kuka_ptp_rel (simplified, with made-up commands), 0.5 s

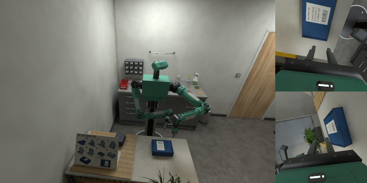R joints 28 -10 -83 96 135 115 -9, 440 134 1075, 87 -31 -38, -36 12 -93, 30. L joints 71 47 -84 110 75 -87 -25, 535 210 1085, 0 0 -100, -100 -5 0, 40. Torso joints 851. Base. Camera 1514 -89 2122, -87 -8 -49, -10 99 2

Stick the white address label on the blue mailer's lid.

END
